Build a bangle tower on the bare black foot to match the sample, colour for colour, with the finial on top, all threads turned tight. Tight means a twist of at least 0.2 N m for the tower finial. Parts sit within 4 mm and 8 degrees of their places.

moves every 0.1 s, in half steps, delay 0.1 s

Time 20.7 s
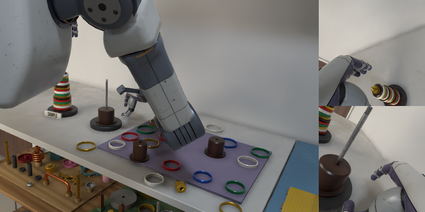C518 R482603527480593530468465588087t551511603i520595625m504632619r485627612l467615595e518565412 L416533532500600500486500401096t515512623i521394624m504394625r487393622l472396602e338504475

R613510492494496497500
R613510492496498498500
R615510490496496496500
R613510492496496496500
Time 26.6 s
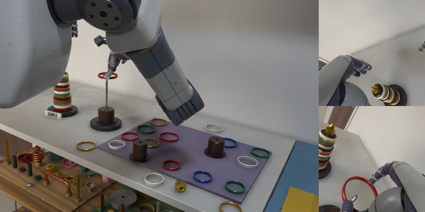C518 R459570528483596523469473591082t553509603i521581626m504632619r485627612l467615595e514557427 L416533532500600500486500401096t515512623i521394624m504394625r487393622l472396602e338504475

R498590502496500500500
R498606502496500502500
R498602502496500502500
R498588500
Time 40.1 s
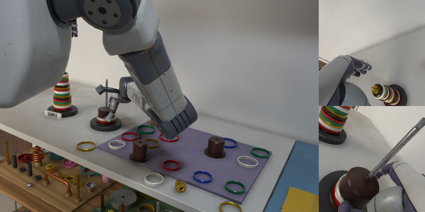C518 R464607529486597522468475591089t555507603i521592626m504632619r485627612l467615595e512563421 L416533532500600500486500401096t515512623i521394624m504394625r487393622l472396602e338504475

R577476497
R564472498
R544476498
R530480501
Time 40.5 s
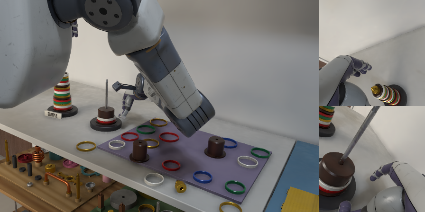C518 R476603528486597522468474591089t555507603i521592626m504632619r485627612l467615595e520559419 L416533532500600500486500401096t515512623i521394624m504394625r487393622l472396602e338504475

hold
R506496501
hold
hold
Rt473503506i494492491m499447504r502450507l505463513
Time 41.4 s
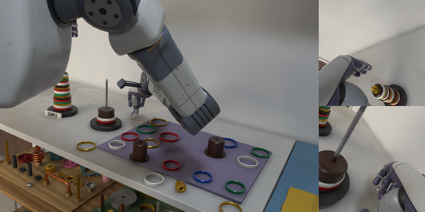C518 R479601528486597522468475591032t518516609i515580617m506545585r489540579l479539577e523558419 L416533532500600500486500401096t515512623i521394624m504394625r487393622l472396602e338504475

Rt499496500m500499495
Rt498494501r500500498
Rt498498500r500500498
Rt500499500
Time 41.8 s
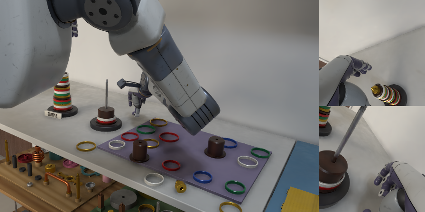C518 R479601528486597522468475591031t515515609i516579609m506543574r490540567l478539560e523558419 L416533532500600500486500401096t515512623i521394624m504394625r487393622l472396602e338504475

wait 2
Rt515498499i505493504m500497504r500498505l502500505
Rm500502509r500502509l501502508
Rt515499499i504493504m499504510r499502510l499501508
Rt514500498i501496503m499505510r498503510l498502508
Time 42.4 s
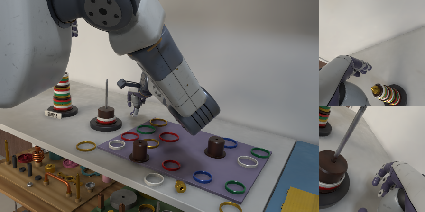C518 R479601528486597522468475591030t527513608i520574613m506542579r490539572l480539565e523558419 L416533532500600500486500401096t515512623i521394624m504394625r487393622l472396602e338504475

Rt514500497i501499503m499506510r499504510l498503508
Rt514500497i500501503m500507510r500505510l499504508
Rt510500497i500503503m500508510r500506510l499505508
Ri499503503m500509509r500507509l500506508
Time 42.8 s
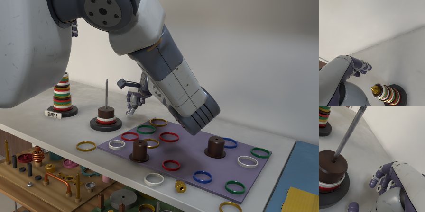C518 R479601528486597522468475591032t545513605i521572617m505550592r489544585l477542575e522558419 L416533532500600500486500401096t515512623i521394624m504394625r487393622l472396602e338504475

Rt502500499i500504503m500510509r500508509l500507507
Ri500504503m500511508r500509508l500508507
Ri500505502m500512507r500510508l500508507
Ri500505502m500512507r499511507l499509506
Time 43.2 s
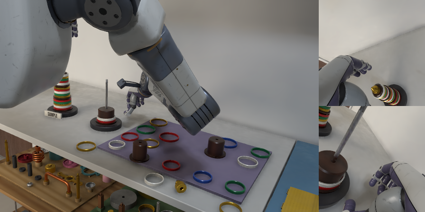C518 R479601528486597522468475591041t550513603i521577621m505562604r489554597l477550585e522558419 L416533532500600500486500401096t515512623i521394624m504394625r487393622l472396602e338504475

Ri500505502m500513506r499512507l499510505
R510502503l499507504
R526504506i500503501m500510503r500509504l499508503
R549508510500498500500i500504501m500510502r500510503l499508503
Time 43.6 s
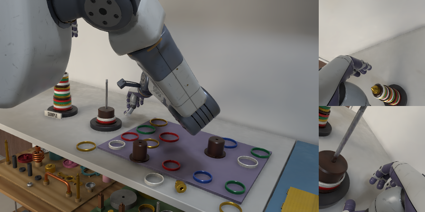C518 R480601529486597522468475591053t550513603i521583624m505578612r488568606l476563593e523557419 L416533532500600500486500401096t515512623i521394624m504394625r487393622l472396602e338504475

R571514514502496502500m500511502r500510503l499508502
R589518518502496502500i500504501m500511501r500510502l499508502
R595518520502496502500i500504501m500511501r499510502l499508501
R591518520i500504501m500508501r499510501l499506501
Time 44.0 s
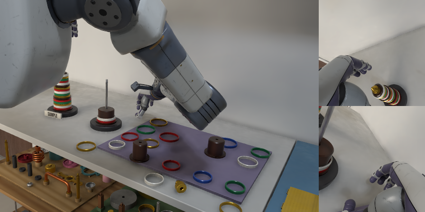C518 R494604531485596522466474590062t550513603i521588625m505592615r488581610l474573596e527553421 L416533532500600500486500401096t515512623i521394624m504394625r487393622l472396602e338504475

R579514517502496500500i500504500m500506501r499509501l500505501
R561512513i500505500m500504501r500506501l500503501
R545508510m500504502r500504501l500503501
R528506506m500504502r500504502l500502502
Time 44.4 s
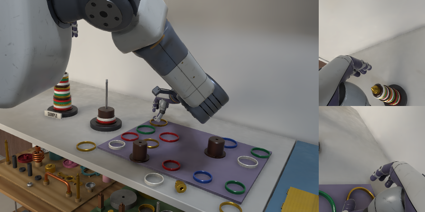C518 R508607535484596523464473589069t550513603i521594625m505600616r487592612l474579597e527551424 L416533532500600500486500401096t515512623i521394624m504394625r487393622l472396602e338504475

R512502501500500500500m500504501l500502501
Rm500504501r500503501l500502501
R500500500m500504501r500504501l500503501
Rm500503501
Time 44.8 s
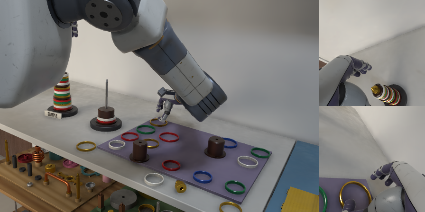C518 R510607535484596523464473589072t550513603i521596625m505606618r487596613l473582599e527551424 L416533532500600500486500401096t515512623i521394624m504394625r487393622l472396602e338504475

Rm500503501r500503501l499503501
R500502500m500503501r500503501l499503501
R500516500m500504501r500503501
R500532502500498500500m500504501r500503501l500503501
R500540502m500504501r500504501l500503501
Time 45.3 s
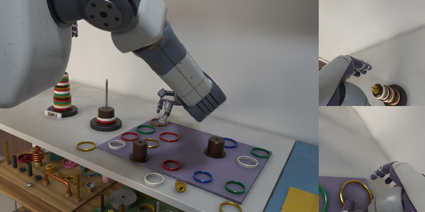C518 R511609535484596523464473589075t550513603i521596625m505612620r487602615l472587601e526551424 L416533532500600500486500401096t515512623i521394624m504394625r487393622l472396602e338504475

R500534502m500504500r500504501l500503501
R500520500m500504500r500504500l500504500
Rm500504500r500504500l499504500
Rm500504500r500504500l499504500
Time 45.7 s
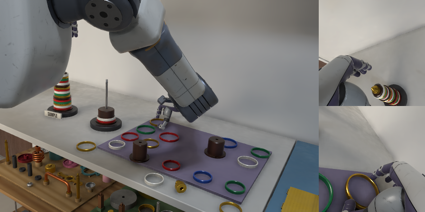C518 R511615535483596523463473589079t550513603i521596625m505619621r486608616l472593602e522553426 L416533532500600500486500401096t515512623i521394624m504394625r487393622l472396602e338504475

Rm500504500r500504500l499503500
Rm500504500r500504500l500503500
Ri500489501m500504500r500504500l500503500
Ri500488501m500504499r499504500l500503500
Ri500488501m500504499r499504500l499503500
Rt498500501i501487500m500504499r500504499l499503499
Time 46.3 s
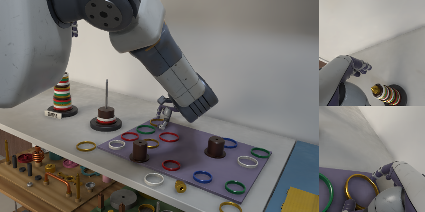C518 R511615535484596523463473589079t550513603i521588626m505625620r486615616l471598602e522553426 L416533532500600500486500401096t515512623i521394624m504394625r487393622l472396602e338504475

Rt496500501i501487500m500504499r500504499l499504499
Rt496501501m500504499r500504499
Rt496502501i501490500r500504499l500503500
Rr500504499l500503499
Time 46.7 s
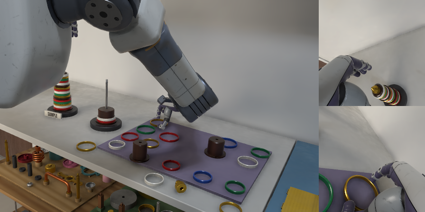C518 R510614535483596523463473589082t550511604i521585626m505631618r486621615l470603601e522553426 L416533532500600500486500401096t515512623i521394624m504394625r487393622l472396602e338504475

Rr500504499l499503499
hold
hold
R498482500
R492460499
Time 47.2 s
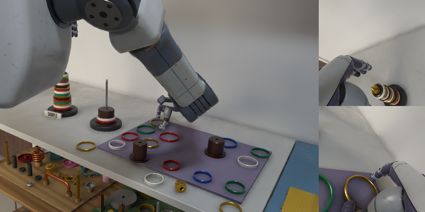C518 R511614535483596522463473589082t550511604i522586627m505632618r486626614l469606600e522553426 L416533532500600500486500401096t515512623i521394624m504394625r487393622l472396602e338504475

R470432497502502500500
R447418491500504500500
R431408488500506502500e540478481
R425406489500506502500
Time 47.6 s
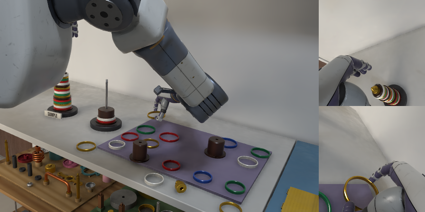C518 R504601534484596523465473590083t549511605i522586627m505632618r486626614l469606600e530550422 L416533532500600500486500401096t515512623i521394624m504394625r487393622l472396602e338504475

R425408489500506502500
R425408489500506502500
R427408490
R423408489500504502500
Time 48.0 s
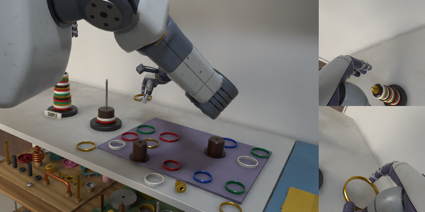C518 R491586532485596524468473591083t549511605i522586627m505632618r486626614l469606600e532548421 L416533532500600499486500401096t515512623i521394624m504394625r487393622l472396602e338504475

R415416489500504502500
R409428488500504502500
R407454488
R409476486500502500500
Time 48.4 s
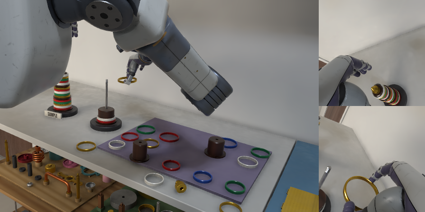C518 R473568530484596525471472592083t549511605i522586627m505632618r486626614l469606600e527548427 L416533532500600500486500401096t515512623i521394624m504394625r487393622l472396602e338504475

R427492490
R450496494
R474500496
hold
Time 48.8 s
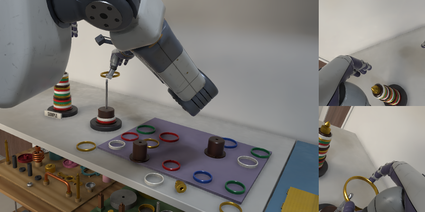C518 R460566528485596525472472592083t549511605i522586627m505632618r486626614l469606600e521550430 L416533532500600500486500401096t515512623i521394624m504394625r487393622l472396602e338504475

hold
hold
hold
R500522500498500502500
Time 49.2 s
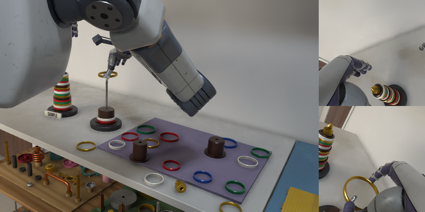C518 R459566528485596525472472592083t549511605i522586627m505632618r486626614l469606600e521550430 L416533532500600500486500401096t515512623i521394624m504394625r487393622l472396602e338504475

R500548500498500504500
R498580498497500506500
R498598498497500506500
R498608496497500506500
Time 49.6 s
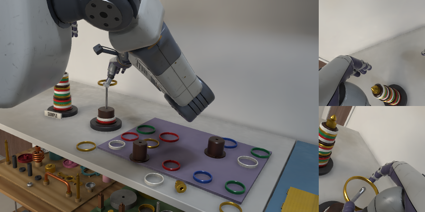C518 R459577528482596523473473592083t549511605i522586627m505632618r486626614l469606600e520553428 L416533532500600500486500401096t515512623i521394624m504394625r487393622l472396602e338504475

R500604498497500506500
R500588498497500506500
R498568498
R498554498
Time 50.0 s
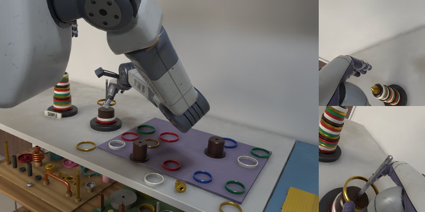C518 R458597527478595521473474593083t549511605i522586627m505632618r486626614l469606600e517559423 L416533532500600500486500401096t515512623i521394624m504394625r487393622l472396602e338504475

R500546500
R500540500
R500534500
R500522500
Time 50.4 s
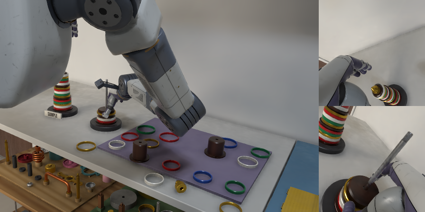C518 R458605527478595521473474593083t549511605i522586627m505632618r486626614l469606600e514561422 L416533532500600500486500401096t515512623i521394624m504394625r487393622l472396602e338504475

hold
hold
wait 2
Rt500501500i500506500r499502499l500503499
Ri500508500
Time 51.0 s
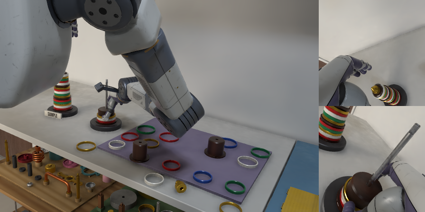C518 R458606527478595521473473593083t549511605i522586627m505632618r486626614l469606600e514561422 L416533532500600500486500401096t515512623i521394624m504394625r487393622l472396602e338504475

Ri500509499l499503498
Rt500499500i500506499l499504498
Rt500499500i500501500
Ri500498500l499503498
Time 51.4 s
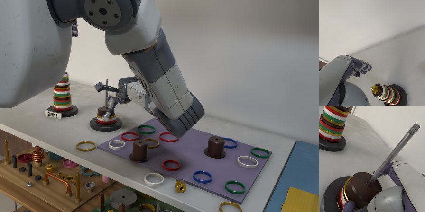C518 R458606527478595521474473593087t549511605i522596626m505632618r485627613l468612597e514561422 L416533532500600500486500401096t515512623i521394624m504394625r487393622l472396602e338504475

Rl499502498
Ri499499499l499502498
Ri499501499l499503497
hold
Ri500501500
hold
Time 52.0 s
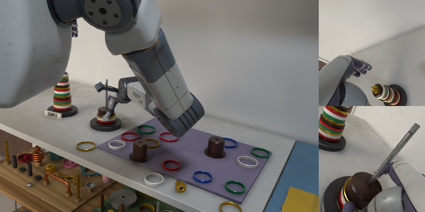C518 R458606527478595521474473593088t549510605i521595625m505632618r485627613l467612597e514561422 L416533532500600500486500401096t515512623i521394624m504394625r487393622l472396602e338504475

hold
R522496496
R549494494
R583490489
R602488485500498498500e574462480
R611494476500494496500
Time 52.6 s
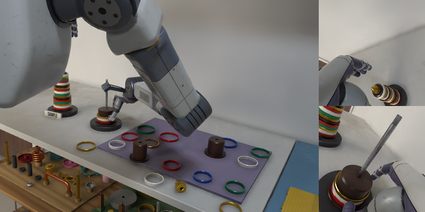C518 R469605526479595521473473593088t549510605i521595625m505632618r485627613l467612597e524557418 L416533532500600500486500401096t515512623i521394624m504394625r487393622l472396602e338504475

R607504465501490492500
R600512461501490492500
R588510462501490492500
R567508470499492494500
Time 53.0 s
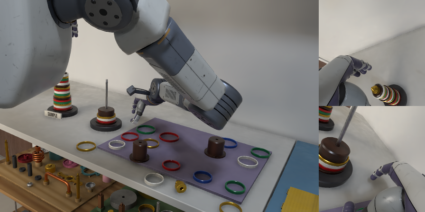C518 R488605520482596521468474591088t549510605i521595625m505632618r485627613l467613596e535551413 L416533532500600500486500401096t515512623i521394624m504394625r487393622l472396602e338504475

R544506480499494494500
R523504490
hold
hold
